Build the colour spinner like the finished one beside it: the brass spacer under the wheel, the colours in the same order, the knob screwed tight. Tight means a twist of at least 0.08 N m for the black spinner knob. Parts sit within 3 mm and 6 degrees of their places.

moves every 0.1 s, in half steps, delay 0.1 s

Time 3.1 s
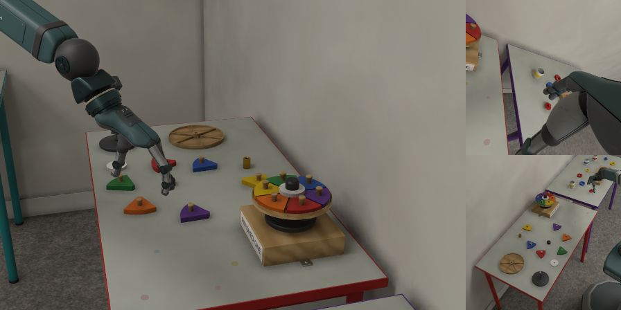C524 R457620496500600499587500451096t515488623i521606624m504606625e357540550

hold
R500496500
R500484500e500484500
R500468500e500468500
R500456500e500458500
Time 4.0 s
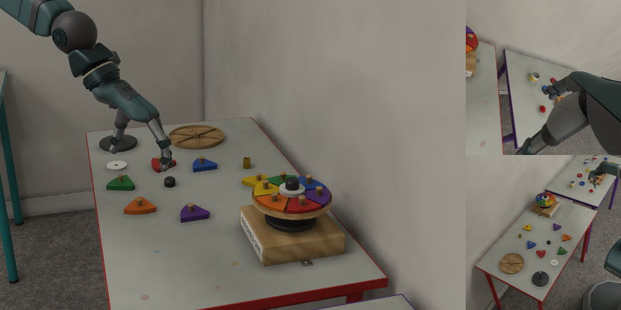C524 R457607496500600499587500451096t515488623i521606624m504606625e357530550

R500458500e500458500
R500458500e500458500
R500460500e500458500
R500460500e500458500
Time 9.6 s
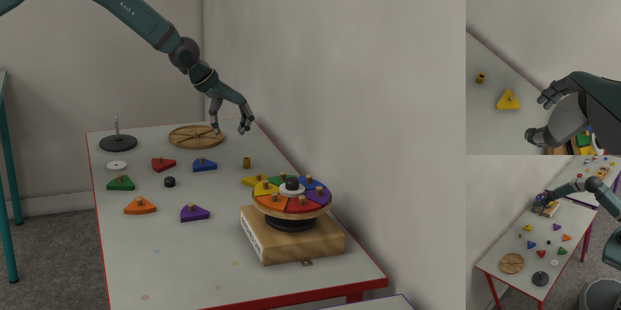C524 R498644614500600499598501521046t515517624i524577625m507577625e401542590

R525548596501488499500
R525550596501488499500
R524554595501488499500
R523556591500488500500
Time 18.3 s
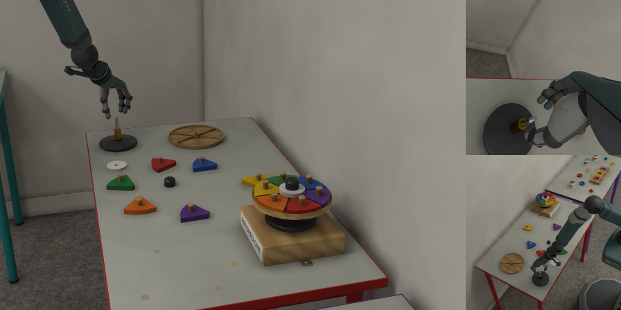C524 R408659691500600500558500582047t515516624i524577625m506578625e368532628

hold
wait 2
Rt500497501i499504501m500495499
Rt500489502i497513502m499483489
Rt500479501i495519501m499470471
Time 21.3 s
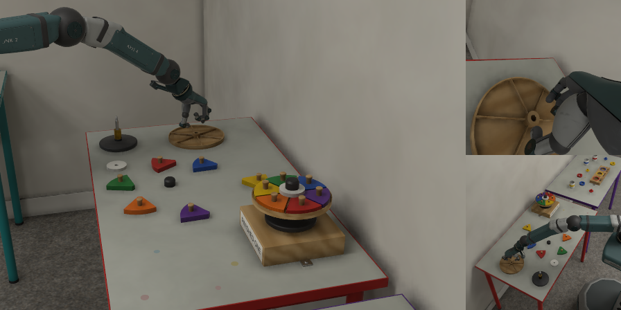C524 R469678705500600500574500567031t516515607i516579608m506544574e393581631

hold
hold
R501500499500500500500
hold
R500500500
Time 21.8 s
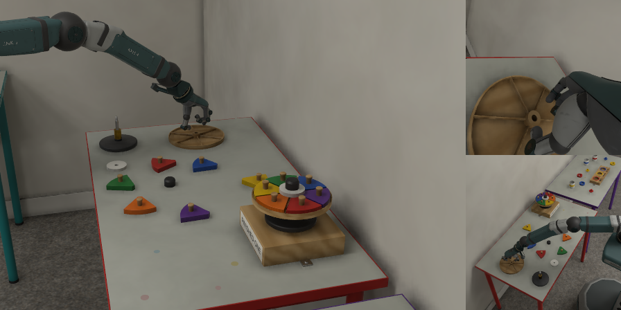C524 R470679705500600500574500567031t516515607i516579608m506544574e393584631

R500504500t501505500i501495500
R500512500
R500522497
R500528497t500503500i500495500
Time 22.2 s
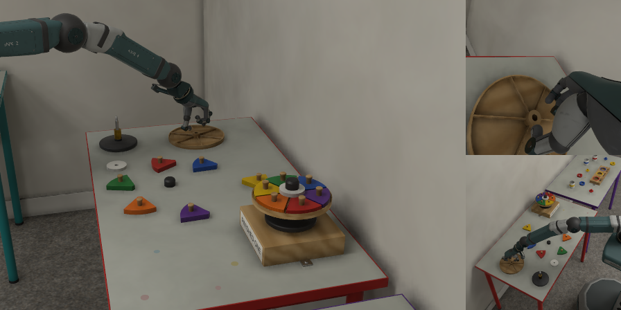C524 R470681705500600500574500567025t516519607i517575608m506544574e393587631

R500524500t500503500i500495500
R500518500t500503499i500495500
R500510500i501495500
Ri501495500
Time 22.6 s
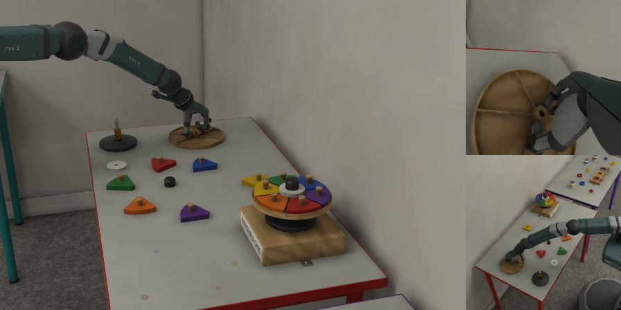C524 R470685705500600500574500567020t516522607i517570608m506544574e393591631

Rt501503500i501495500
Rt501503500i501495500
Rt501504500i500495500
Ri499500500
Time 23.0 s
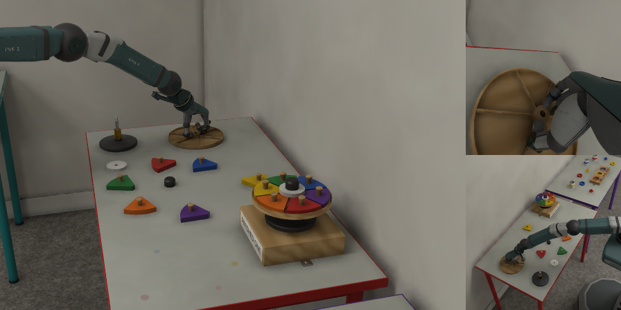C524 R470686705500600500574500567014t517525606i518564608m506544574e393591631

Rt500502499i500497498
Rt500504498i501494497m500500497
Rt500506498i502491496
R500500500t500506498m500500497
Rt500507497i502490496m500500497
R500498500m500500497
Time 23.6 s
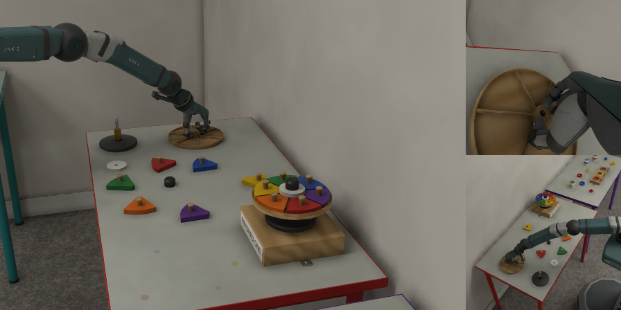C524 R470686705500600500574500567011t517528606i518563608m506544571e393591631

R500492500m500500497
R500482500
R496470499m500500497
R490458499
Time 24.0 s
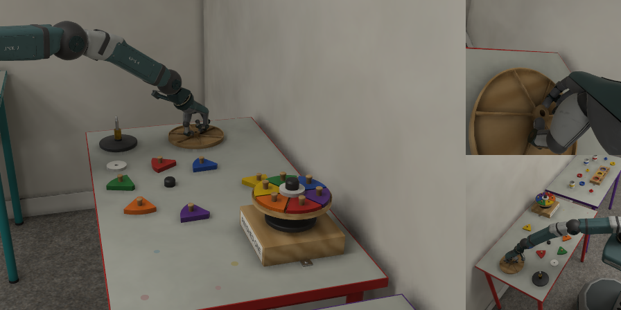C524 R470685705500600500574500567011t517528607i518564608m506544568e393589631

R480452494500498500500
R469446491m500500497
R452444489500496500500
R438444486499494501500
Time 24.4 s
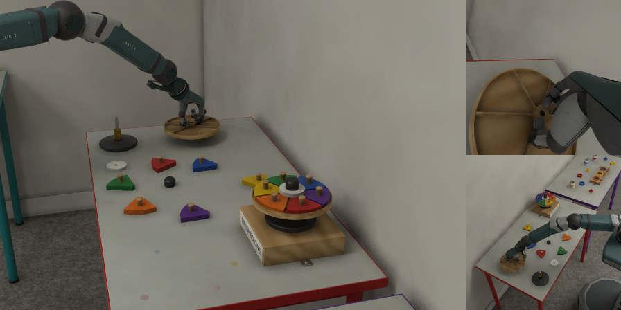C524 R466675704500600500574500568011t517528607i518564608m506544565e392575631

R422446482499494501500m500501499
R414450479499494501500
R407454477500492500500
R404458477499490501500
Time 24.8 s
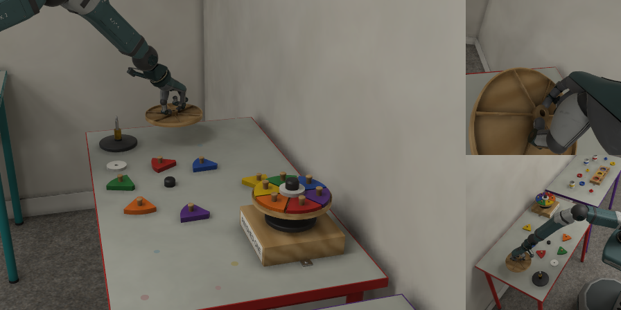C524 R450664700500600500571500571011t517528607i518564608m506545563e385553630

R401464477499490501500
R402470479499490501500
R407476480499490501500
R414482482499490501500
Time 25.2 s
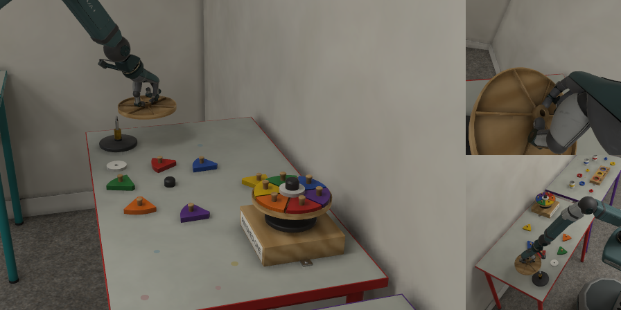C524 R430656695501600500566499576011t517528607i518564609m506545563e376537627

R424490483499490501500
R434500487499492501500
R446512489499494501500
R462518493500496500500
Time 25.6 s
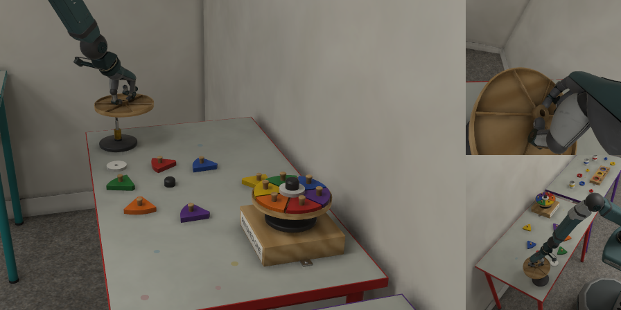C524 R414654692500600500560500580011t517528607i518564609m506545563e369530625

R480522497500498500500
R492520500
hold
hold
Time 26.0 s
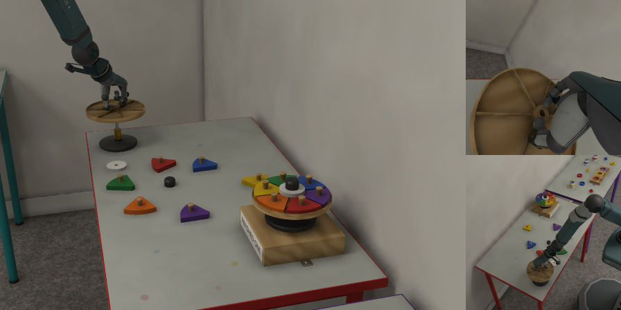C524 R409658691500600500558500581011t517528607i518564609m506545563e368531627

R499498499500500500500
hold
R500500500
R501502501499498499500
R501504501
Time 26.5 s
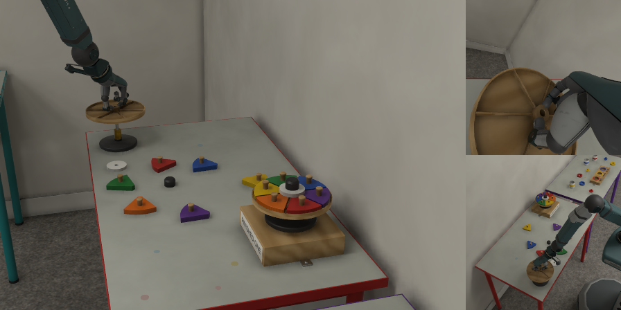C524 R409659691500600500558500581011t517528607i518564609m506545563e368531627

R500506500497498500500
R500508500
R500512500
R500516500
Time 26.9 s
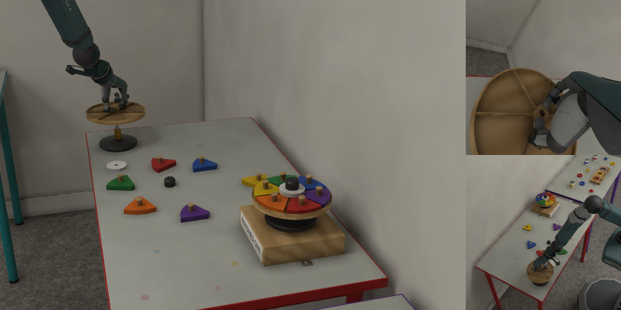C524 R409660691500600498557501582011t517528607i518564609m506545563e368532628

R500522500
R500528500
R501530499
R501530499
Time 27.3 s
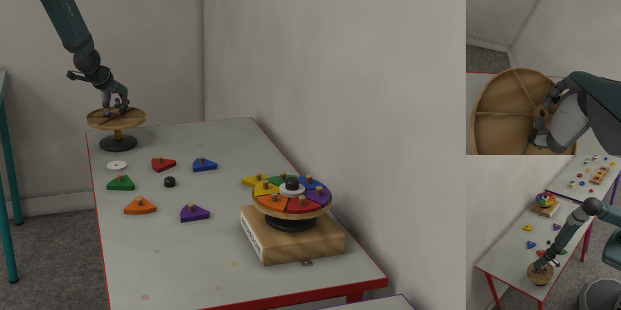C524 R409665691500600498557501582011t517528607i518564609m506545563e370535630

R500528500
R500524500
R500516500
R500510500
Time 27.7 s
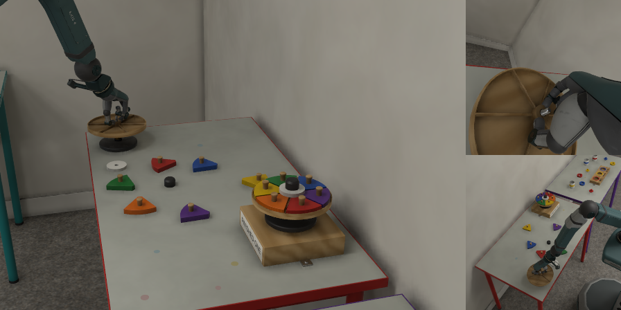C524 R409671691500600498557501582011t517528607i518564608m506545563e372540633

R500504500
hold
hold
Rt500504498i500495498
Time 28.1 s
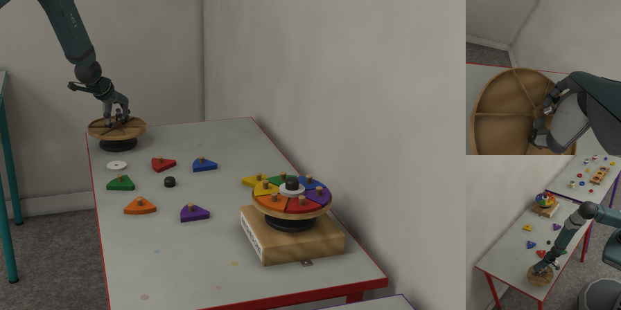C524 R409672691500600498557501582011t517528607i518564609m506545563e372541633

Rt500501500i500499500
R500498500t500498500i500502500
R500496500t499495501i500504500
R500488500t499491501i499510499m500499502
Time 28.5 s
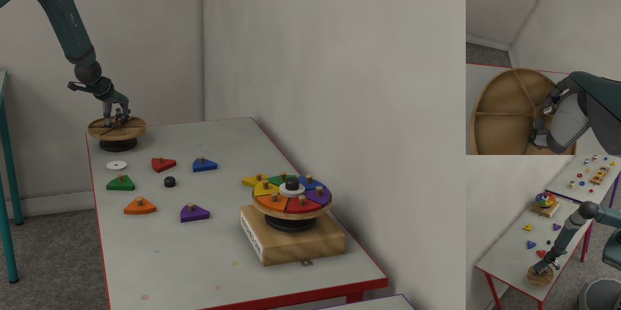C524 R409672691500600499557501582012t517528607i518565609m506545563e372541633

R500476500t498488500i498512499m500499506
R499460499503502500500t499493499i499509499
R499448499t500498498i499503499m500500506
R501450499501502501500m500500506
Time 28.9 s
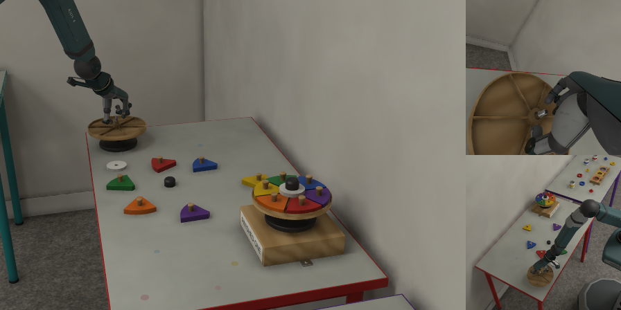C524 R409666691500600500558500582029t516516607i517577608m506544568e370535630

R500460500
R500478500m500500503
hold
Rm500500501
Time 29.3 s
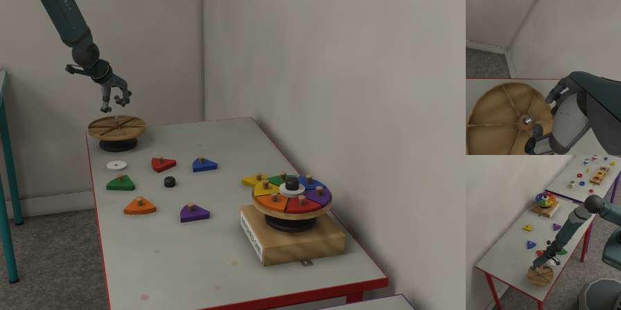C524 R409659691500600500558500581028t516517606i516576607m506544573e368531627

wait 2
Rt501498504i500503506m500500504
Rt503491513i501512515m499505523
Rt500481517i503522517m499528544
Rt497476512i505524509m500552544
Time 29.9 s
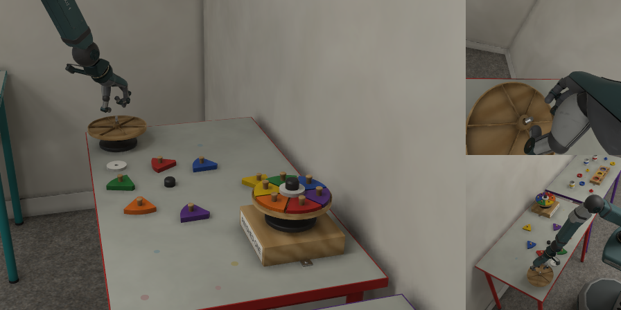C524 R409659691500600500558500581033t517515611i516581615m506543581e368531627

Rt498480504i505513503m501552527
Rt500489500i505507499m501538508
Rt500495500m501519501
Rt499498500m501508500
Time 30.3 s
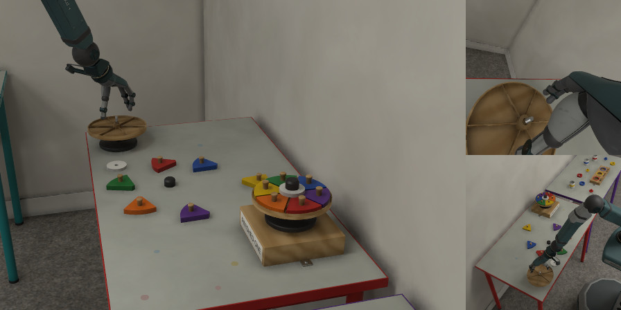C524 R409659691500600500558500581096t516490623i522605625m506598626e368531627

hold
R507500496500502500500t499515501i501491500m500489499
R518500487500504500500t500516501i501490500
R534500477500508500500t500514501i500490500m500489500
